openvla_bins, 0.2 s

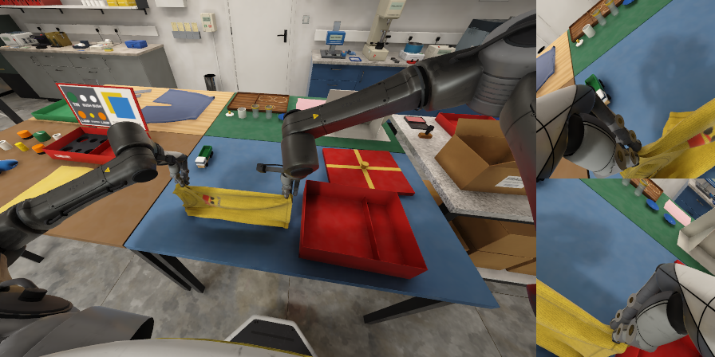R 64 47 600, -2 79 61, 14 -60 79, 0, tips 17 43 135, 27 53 135, 7 55 135, -11 52 131. L -302 11 638, -2 79 61, -14 60 -79, 0, tips 17 -41 135, 27 -53 135, 6 -55 135, -11 -51 132. Base. Head 9 46. Camera 627, 0 -69 -72

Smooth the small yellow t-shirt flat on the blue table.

127 129 127 122 127 129 1 128 128 128 128 128 128 128 128 128 128 128 128 127 129 126 122 127 129 0 128 128 128 128 128 128 128 128 128 128 128 128 128 128 128 128 128
